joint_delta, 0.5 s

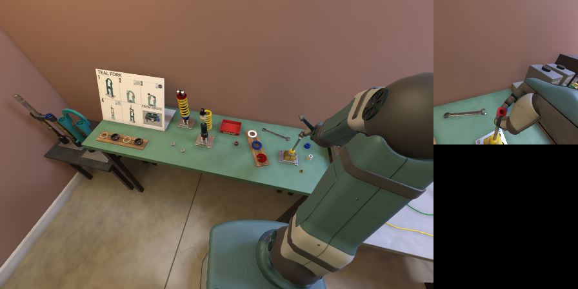R joints 26 15 131 -12 43, 533 -190 207, 42 25 -87, 52 -85 0, 7, tips 16 30 124, 16 60 125, 7 45 63. Torso joints 655. Base. Camera 13 176 798, 60 3 -80, 4 -100 0

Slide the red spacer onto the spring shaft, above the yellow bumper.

R500566502432500493t501511497i501491497m500500500
